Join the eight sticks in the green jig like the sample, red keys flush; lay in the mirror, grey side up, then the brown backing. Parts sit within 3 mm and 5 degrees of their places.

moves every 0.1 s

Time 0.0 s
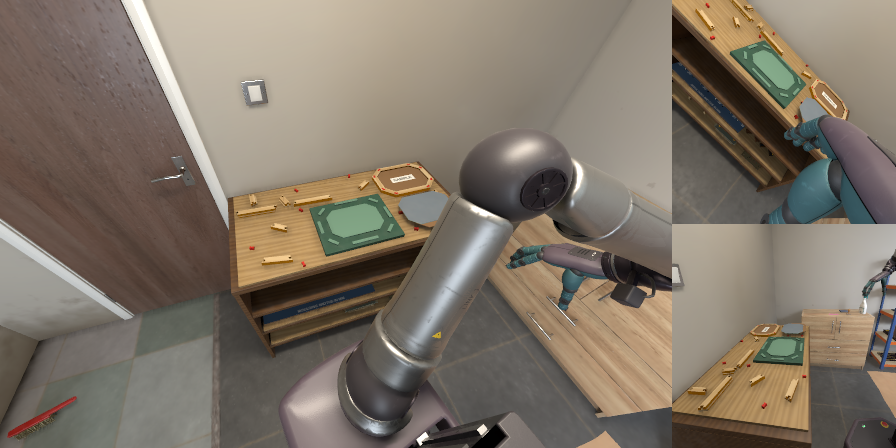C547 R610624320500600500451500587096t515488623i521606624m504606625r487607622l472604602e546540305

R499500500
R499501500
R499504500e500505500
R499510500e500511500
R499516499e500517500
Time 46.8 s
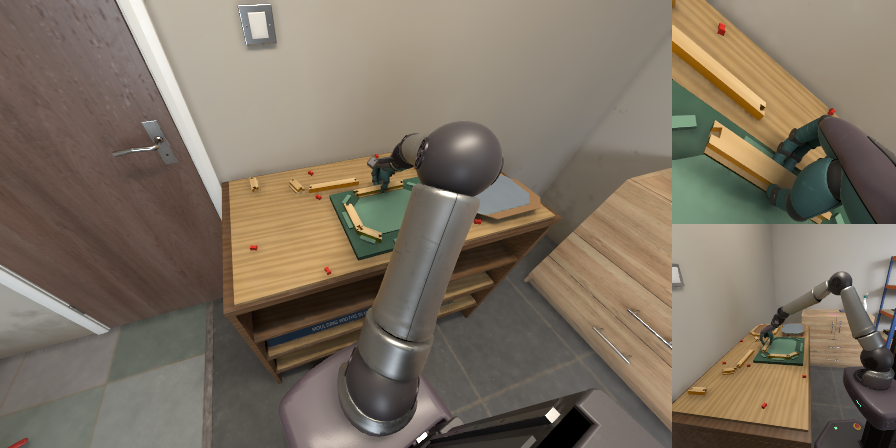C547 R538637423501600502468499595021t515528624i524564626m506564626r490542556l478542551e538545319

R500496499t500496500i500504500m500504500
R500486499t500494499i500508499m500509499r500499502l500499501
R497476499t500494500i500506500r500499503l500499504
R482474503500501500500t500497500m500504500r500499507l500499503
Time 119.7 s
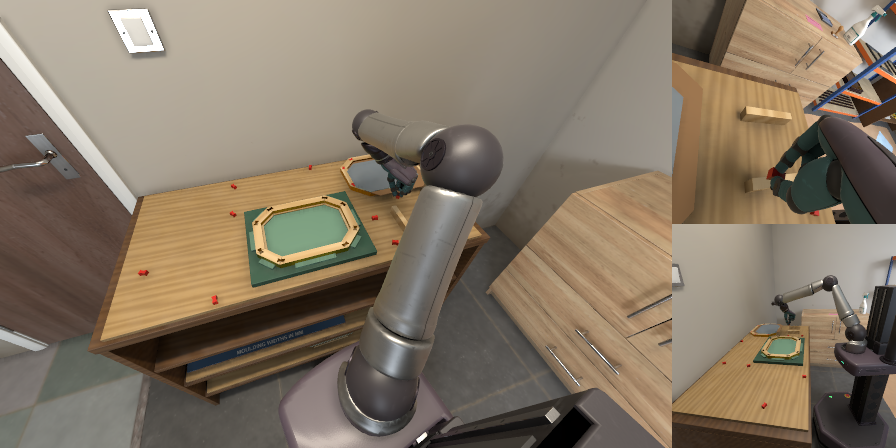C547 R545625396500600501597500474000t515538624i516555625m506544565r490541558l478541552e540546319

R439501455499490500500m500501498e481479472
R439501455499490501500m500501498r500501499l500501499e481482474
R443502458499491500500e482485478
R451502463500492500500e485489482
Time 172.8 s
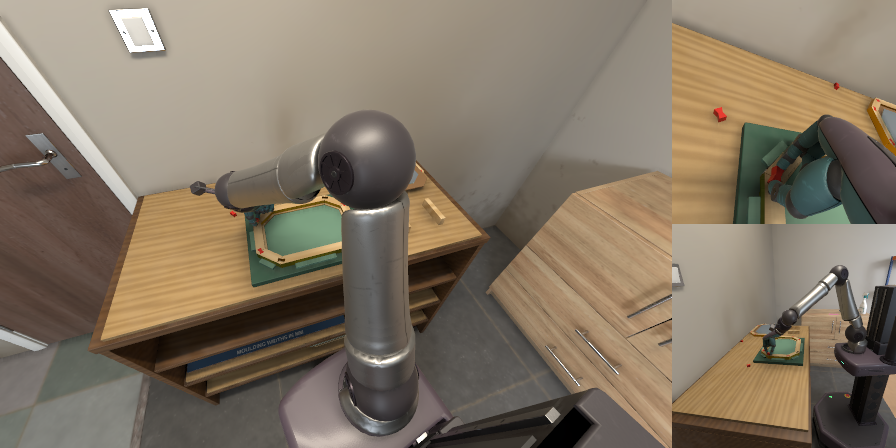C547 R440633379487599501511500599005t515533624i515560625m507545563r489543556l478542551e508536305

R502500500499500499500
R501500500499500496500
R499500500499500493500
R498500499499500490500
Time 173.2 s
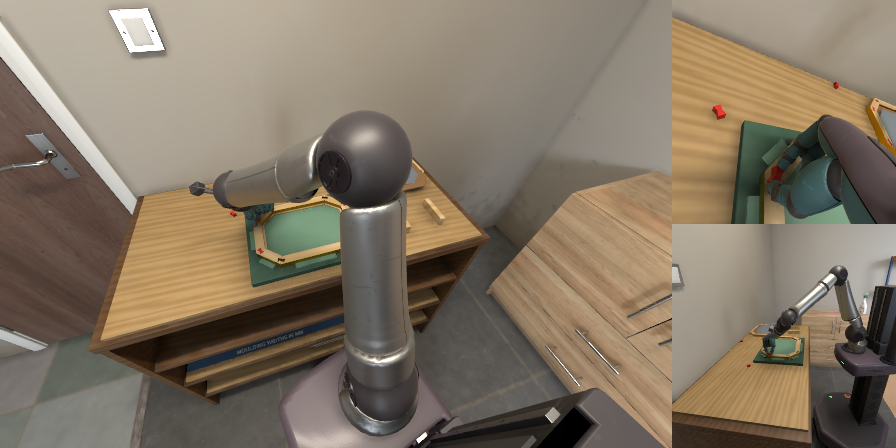C547 R440634379491600500511501599005t515533624i515560625m507545563r489543556l478542551e507537306

R498500500499500490500
R499500499500500493500
hold
R500500499500500499500
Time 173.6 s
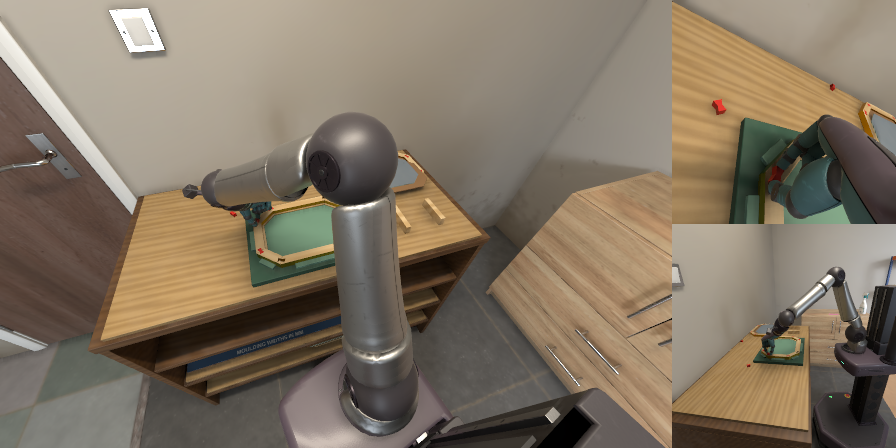C547 R440634379500600500511500599005t515533624i516560625m507545563r489543556l478542551e504538308

hold
hold
Rt501510497i502490497
R501499500t500503499i500497499
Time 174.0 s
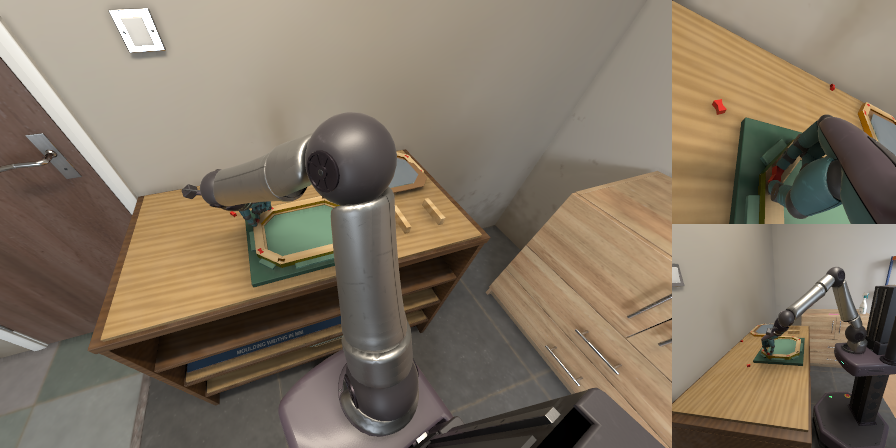C547 R440634379501600500511500599005t515533624i516560625m507545563r489543556l478542551e504538309

Rt500499500i500501500
R501498500t500497500i499503500
R501495499t500497500i500504500
R501492497499500500500
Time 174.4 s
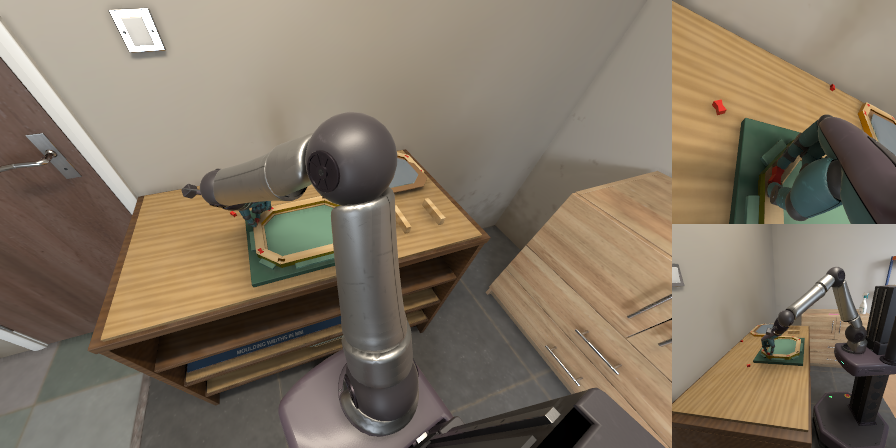C547 R440633379501600500511500599009t515530624i515563625m507545563r489543556l478542551e504538308

R500490493497500500500m500499503r500498502l500499502e506499499
R499491490496500500500t500499500i500501500m500499506r500499504l500499503e506499500
R499495489495500501500t500499500i500501500r500498507l501498506
R499499490495500501500m500498505l501499504
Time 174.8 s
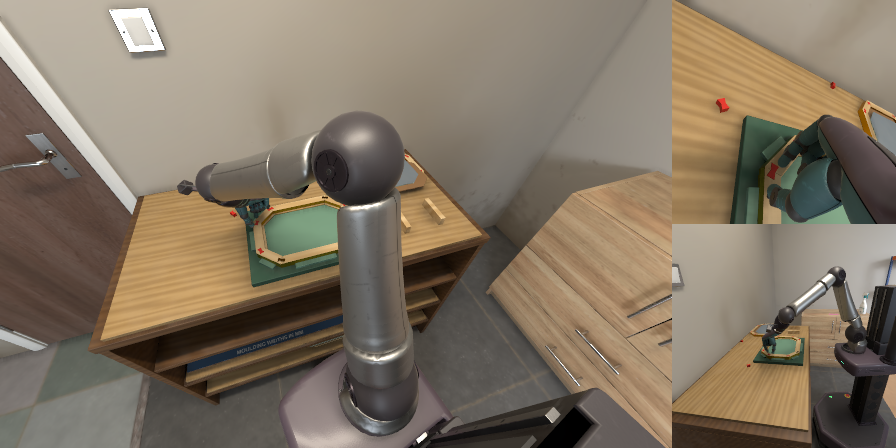C547 R439630376501600496511504599011t515528624i515566625m507544568r490541560l478540554e506538308

R500504493m499500505
R501507497m499500505r500500502l500500502
R501509499r500500502
R501509500
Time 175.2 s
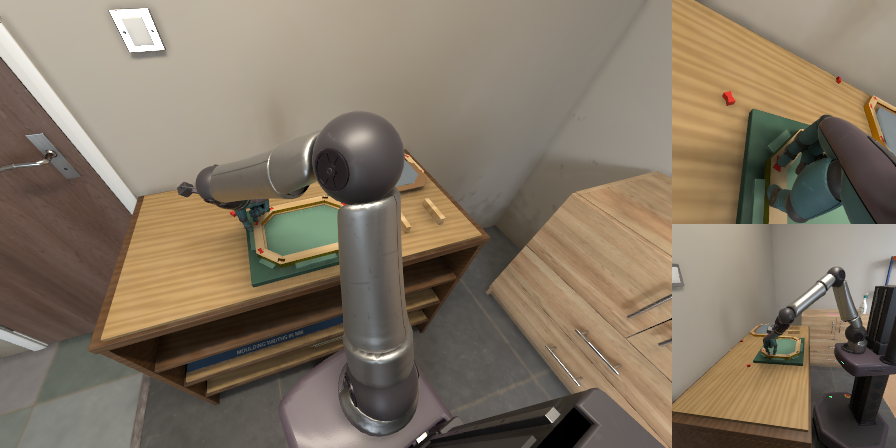C547 R439633374500600493511507599011t515528624i515566625m506543573r490541564l478540558e506538309

R501506499m500500501r500500502l501500501
R501502499l501500501
R501494498i499501500
R499485500500502500500l500500501
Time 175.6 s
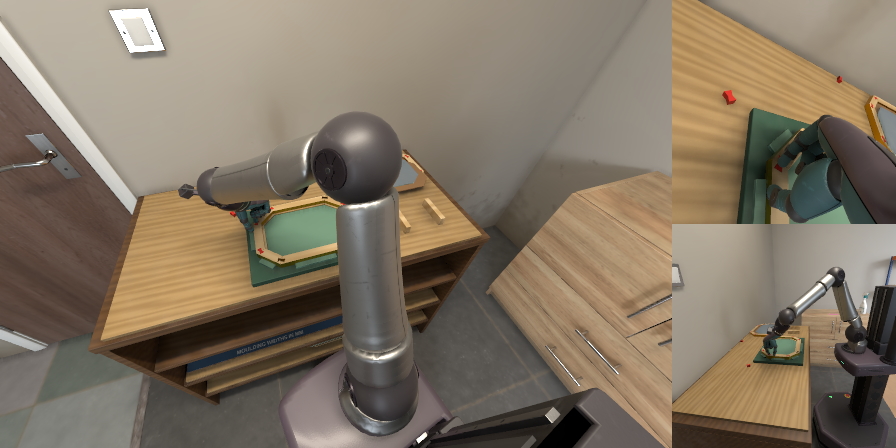C547 R439633374500600493511507599011t515528624i515566625m506543574r490541566l479540559e505538309

R490480506501508500500
R479482514502516500500
R465494522503525499500
R458504527503530499500
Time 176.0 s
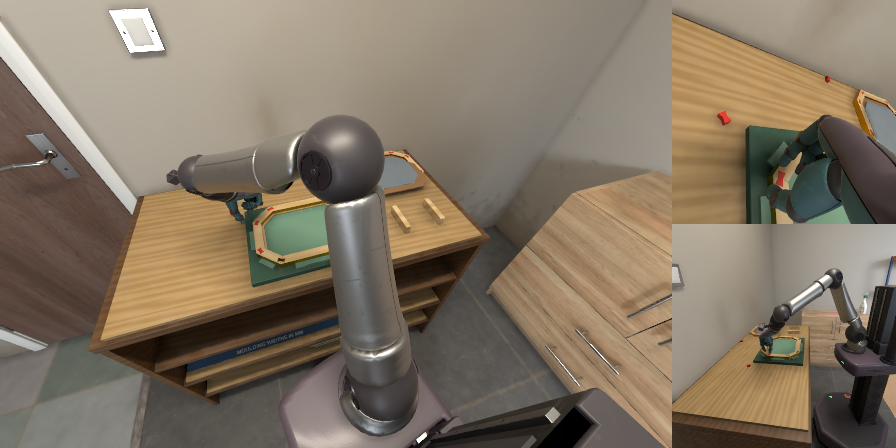C547 R432628379499600495527505596011t515528624i515567625m506543574r490541566l478540559e499541313

R458509526504530499500
R464509522504526499500
R473507516503520499500
R482505511502514499500
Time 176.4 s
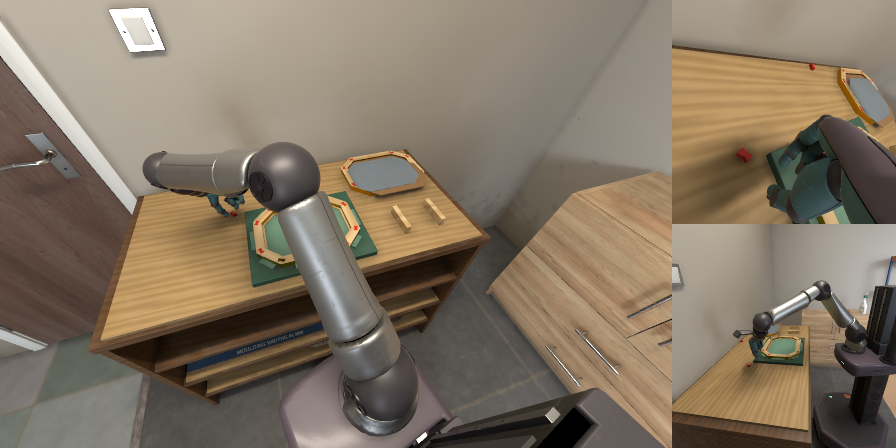C547 R419631387500600499557501582011t515528624i515567625m506543574r490541566l478540559e481555322

R491503507501508500500
hold
hold
hold
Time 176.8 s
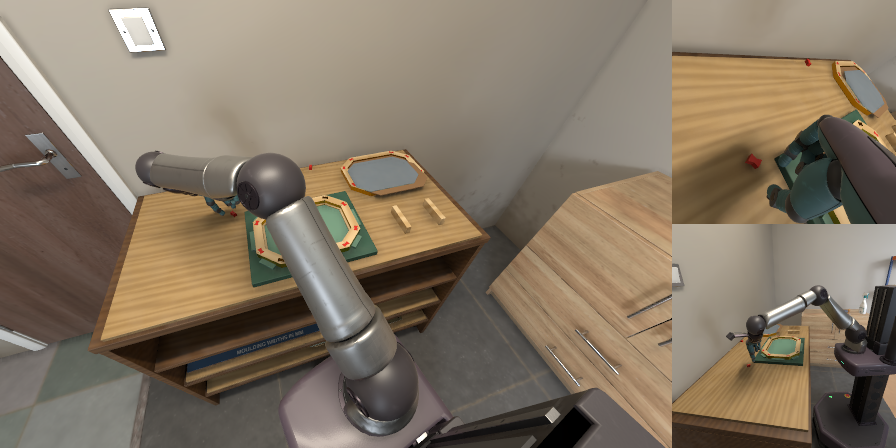C547 R416632389500600500563500578011t515528624i515567625m506543574r490541566l478540559e476559323

hold
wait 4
R501502505t500501500i500498500
R500505511t501506499i501493499m500500499r500500499l501500499e497510509
R500511517t500502500i500498500m500501500r500499500l501500500e495515512
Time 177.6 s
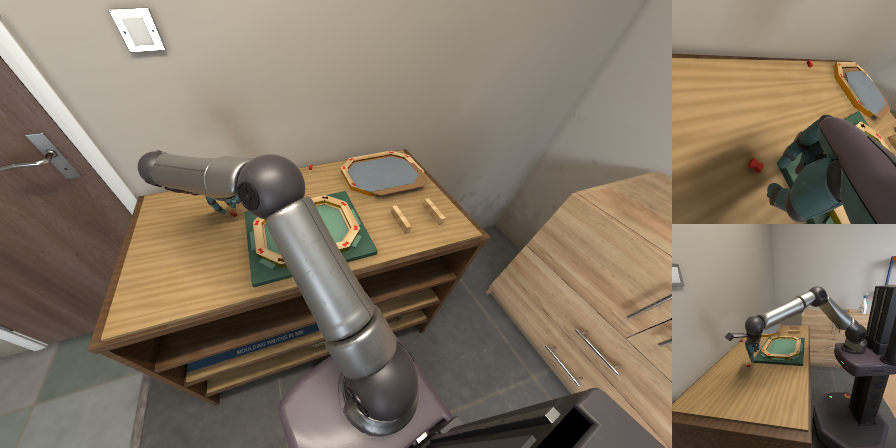C547 R416633391500600499563500578007t515531624i515563625m506543573r490541565l479540559e476560324

R499515519501500500500t501506499i501494499m500500499r500500499l501500499e493518513
R499518516t500499500i500499500m500500501r500500501l500500501
R500520510t500498501i500502501m500500501
R501517504
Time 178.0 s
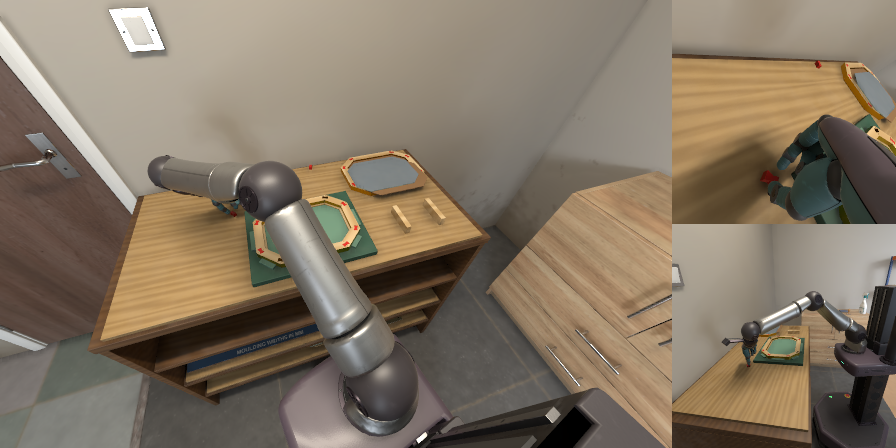C547 R415640396500600500563500578007t515531624i516563625m506543574r490540566l479539560e474565328

R501512501500500500500
R501506500
hold
hold
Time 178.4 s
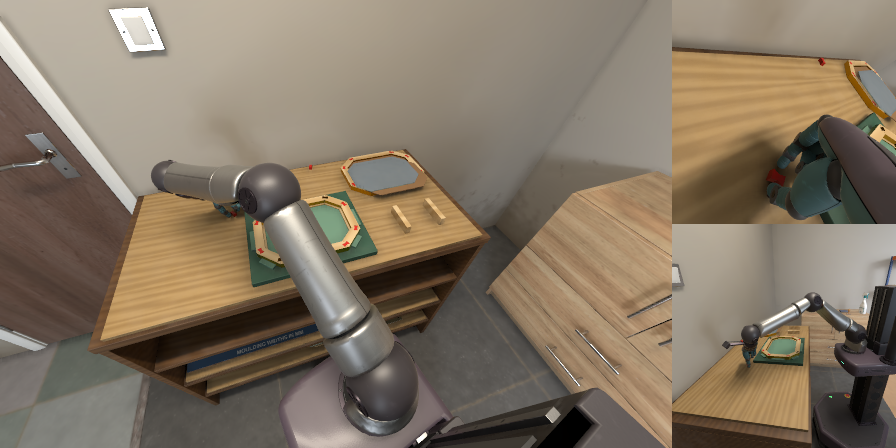C547 R415642397500600500563500578009t515530625i516564626m506543574r490540566l478539560e473567328

hold
R502500499t500506500i500494500
hold
Rt500506500i501493500
Rt500505500i501493500
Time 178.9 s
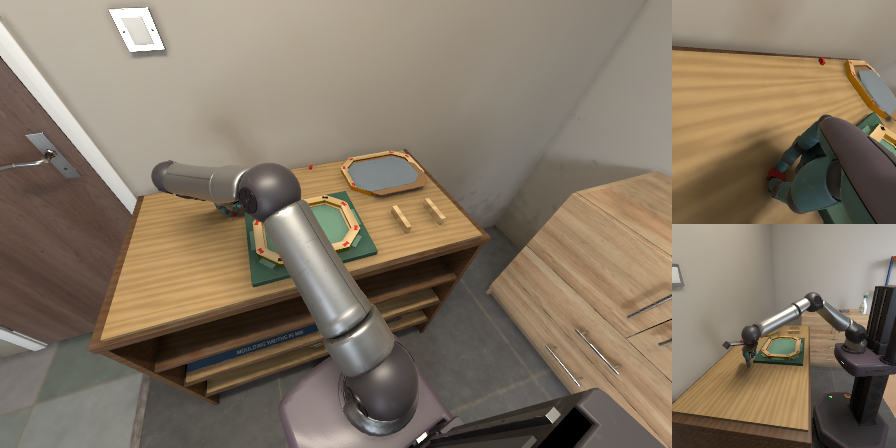C547 R415642396500600500563500578000t515536625i516558626m506543574r490540566l478539560e473566328

Rt500505500i501493500
Rt500501499
Rt500507498i501492497m500500499r500500499l500500499
R501498499t501513495i502489495m500500497r500500497l500500497
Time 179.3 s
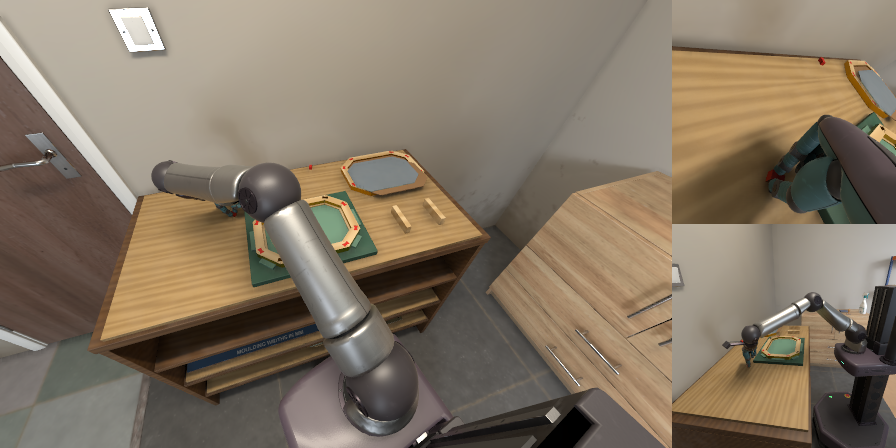C547 R416642396500600500563500578000t515535625i517553626m506543574r490540566l478540559e473566328

R501488499t502518493i502488494l501500497
R502476499m500500497r500500497
R507462501500499500500t502517494i502484494m500500497r500500497l501501498
R515456502500496500500t502515495m500500497l501501498
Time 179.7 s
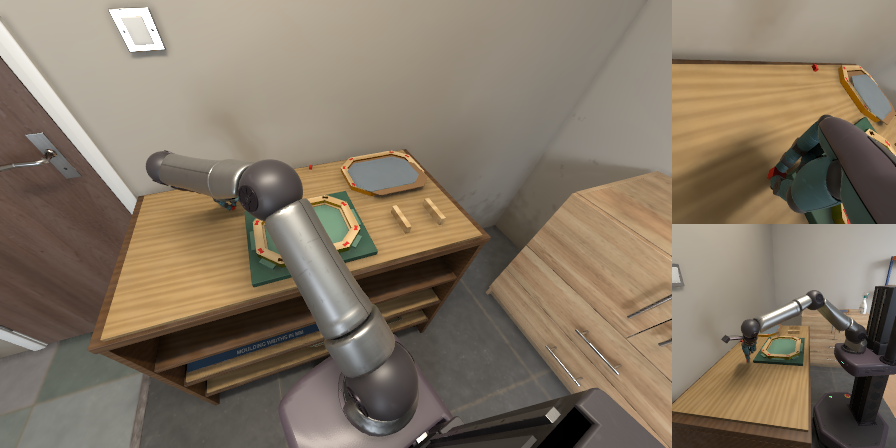C547 R417634397500600500562500578000t515538624i516555626m506544570r490540562l479540556e474564327

R535465505500492500500i503482494m500500497r500500497l500500498
R555479508500488500500m500500497r500500497l500500498e550462492
R568491510500485500500e559461490
R572495510500484500500m500500497r500501497l500501498
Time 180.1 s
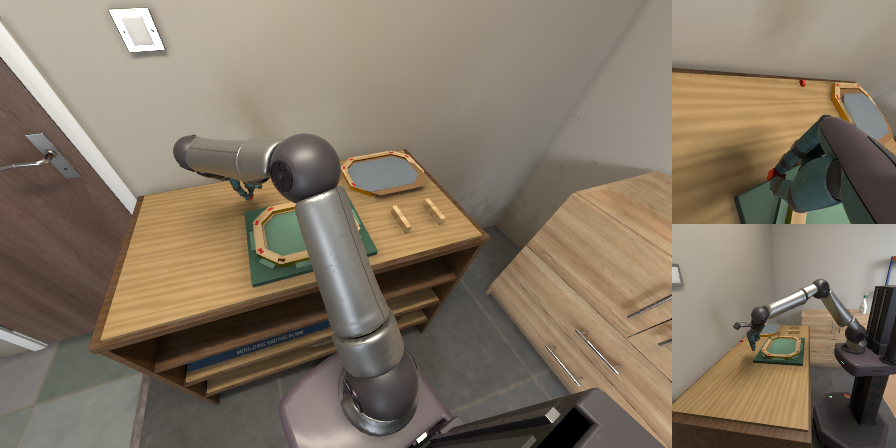C547 R435627400500600500550499587000t515537624i516554626m506544566r490540559l478540554e489552324

R572497509500484500500
R572497510500484500500
R573498510500484500500m500501498r500501499l500501498
R573498510500484500500
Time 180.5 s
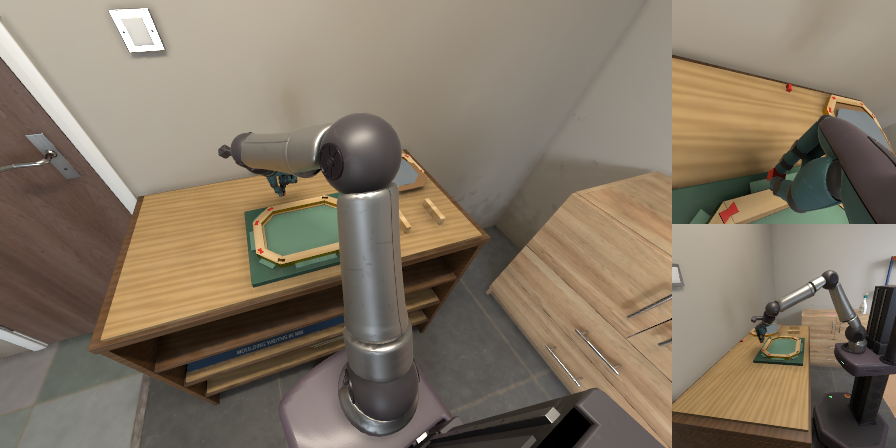C547 R460626404501600500532500595000t515537624i516554626m506544564r490542557l478542551e507542316

R573498510500484500500e542486479
R571497510500484501500r500501499
R563498509500486500500
R552500507500488500500
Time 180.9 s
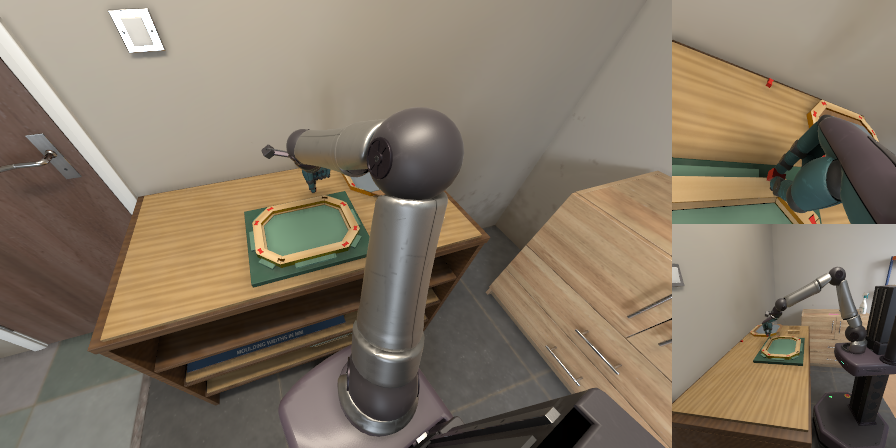C547 R484625407500600500513500599000t515537624i516554626m506545563r490543556l478542551e521537309

R534507504
R518512502500496500500
R507511500
hold
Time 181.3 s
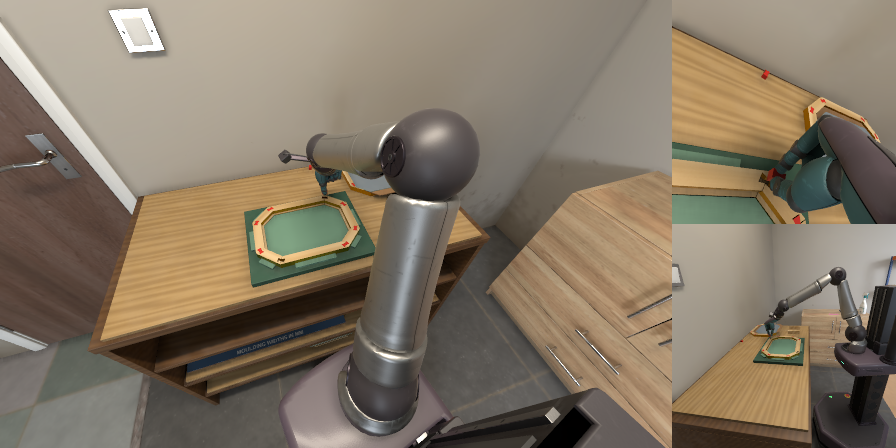C547 R490629408500600500508500600000t515537624i516554626m506545563r490543556l478542551e525537309

hold
hold
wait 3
R499500499
hold
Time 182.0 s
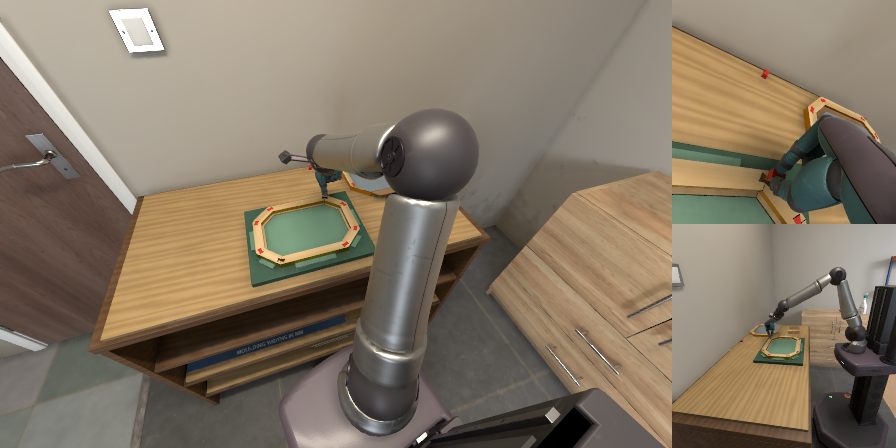C547 R490629408500600500508500600000t515537624i516554626m506545563r490543556l478542551e525537309

R500500499
hold
hold
R501504500502505501500
R501508500504509501500t504516495
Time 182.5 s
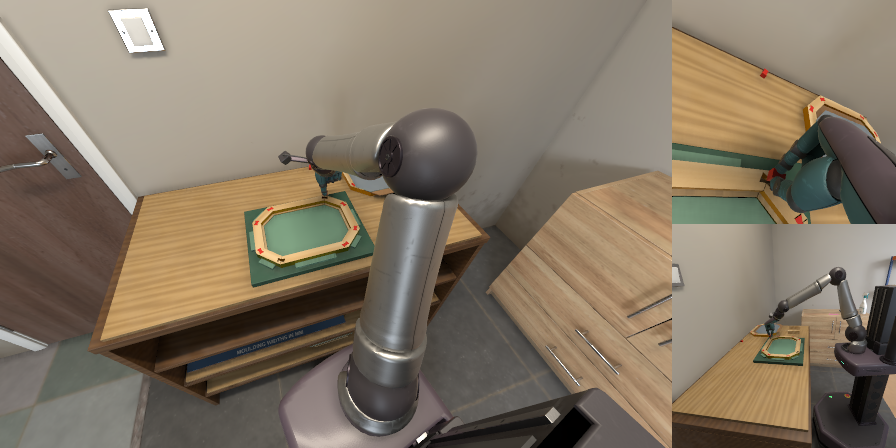C547 R490630408500600501511499599000t515537624i516554626m506545563r490543556l478542551e524537309

R500510499
R500508499
R501505499
R501503499500501500500
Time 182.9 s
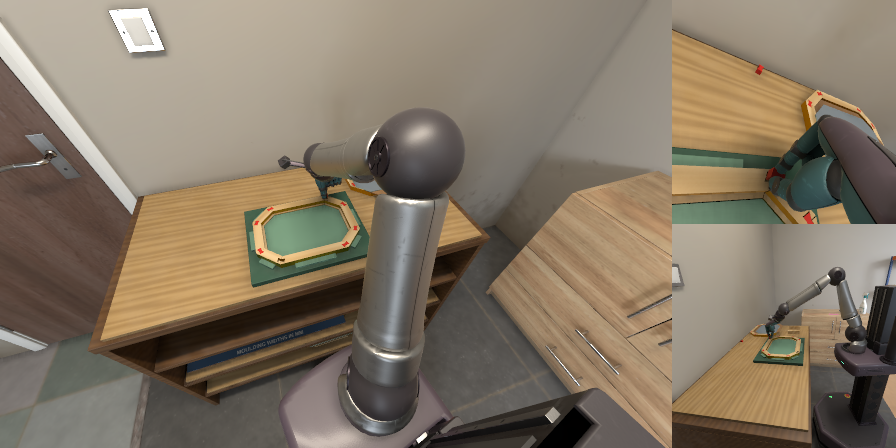C547 R490633408500600503516497599000t516537625i516554626m506545563r490543556l478542551e521537309

hold
R500501499
hold
hold
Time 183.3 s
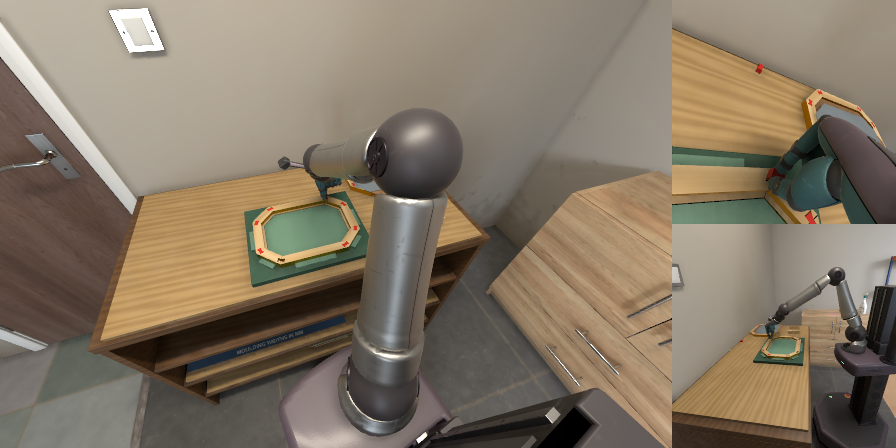C547 R490633408500600503517497599000t516537625i516554626m506545563r490543556l478542551e521537310

R501500499499500500500
R501500499498500500500
R501501500t501516495
R500501500498500501500
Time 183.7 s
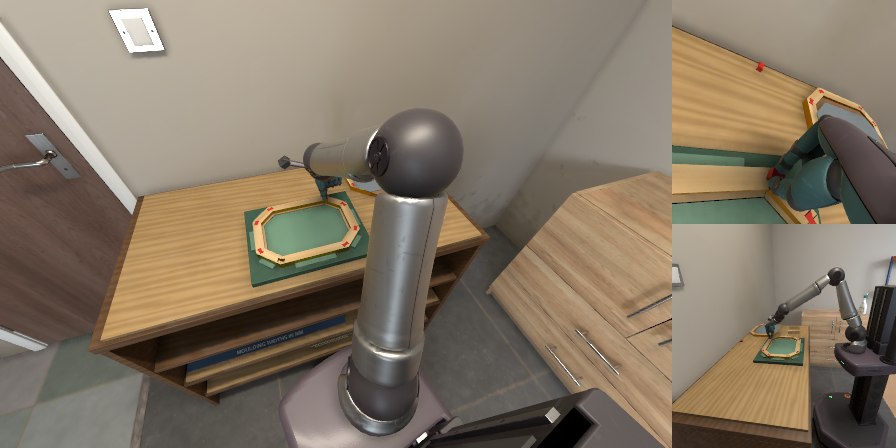C547 R490634408500600502517499599000t516537625i516554626m506545563r490543556l478542551e521538310

hold
hold
hold
R501498498501497500500
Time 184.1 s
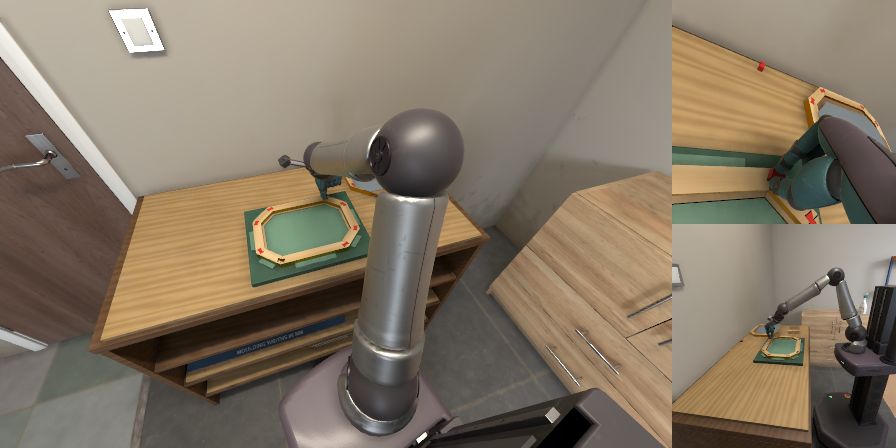C547 R490634408499600501517500599000t515537625i516554626m506545563r490543556l478542551e522538311

R501496498503495500500
R501495498
hold
R501498499
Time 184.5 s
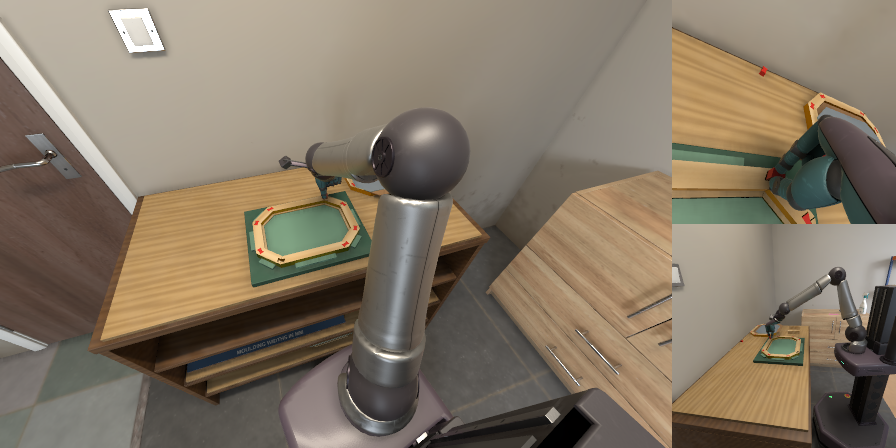C547 R490632408499600503512497599000t515537625i516554626m506545563r490543556l478542551e522537309

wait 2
R501501500499500500500
R500502500497500499500
R500503500
R500502500
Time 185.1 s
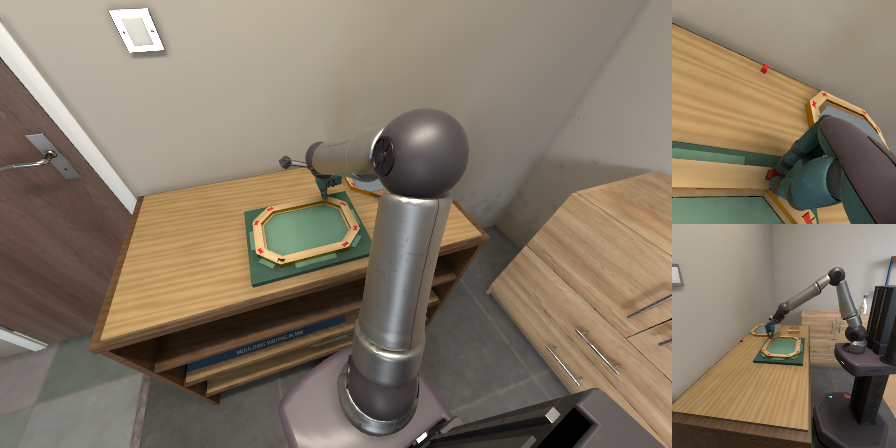C547 R490633408500600501512500599000t515537625i516554626m506545563r490543556l478542551e523538310

hold
hold
Rt502512496i502488496
Rt501504499i501496499
Rt500499500i500501500
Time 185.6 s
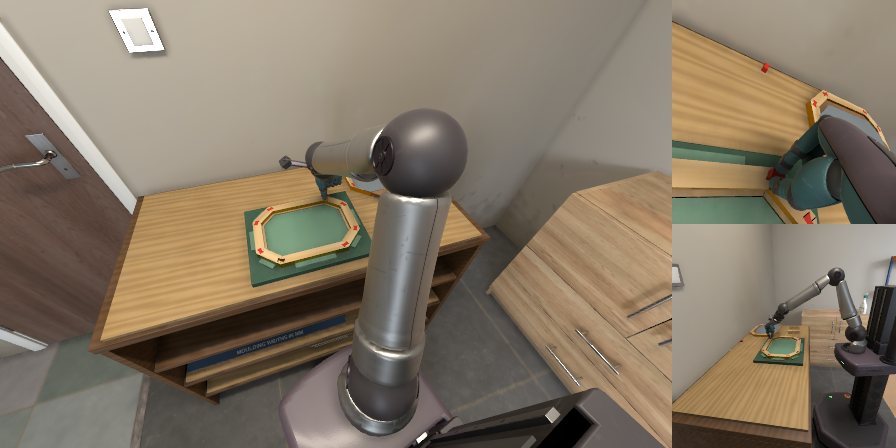C547 R490634408500600500512500599000t515537625i516555626m506545563r490543556l478542551e523538311

Rt500497500i500503500
Rt500495500i499504500
Rt500493500i499507499m500500502r500500503l500498504
Rt500494499i499505499m500499507r500499504l500499503
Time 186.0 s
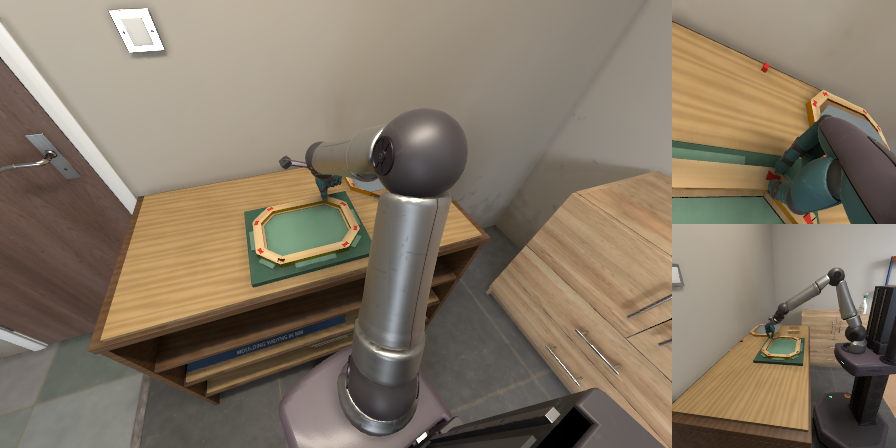C547 R490634408500600500512500599004t515532625i516559626m506545563r490543557l478541551e523538311

Rt500499499i500503499m500499505r500498507l501498506
Rt500502500m500498505r500499504
Ri500499500m500499504r500500504l500500503
R501498500r500500502l500500502
